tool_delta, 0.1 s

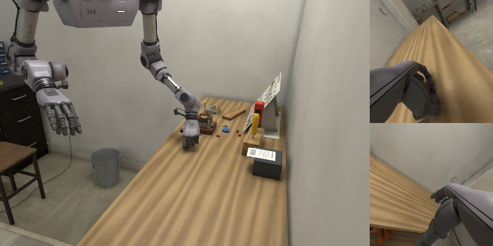R -347 371 744, 18 93 -31, 72 -34 -61, 96, tips 15 -12 123, 26 105 124, 5 106 125, -16 106 122, -40 102 103. L 29 657 1164, 0 100 0, 5 0 100, 13, tips 16 -27 108, 23 -66 109, 5 -43 74, -11 -40 66, -27 -38 59. Base. Camera 658, 1 41 91, 100 -3 0

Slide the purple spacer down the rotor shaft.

L500500500500500500498t500498500i500502500m500500499r500500499l499500499 B500500500
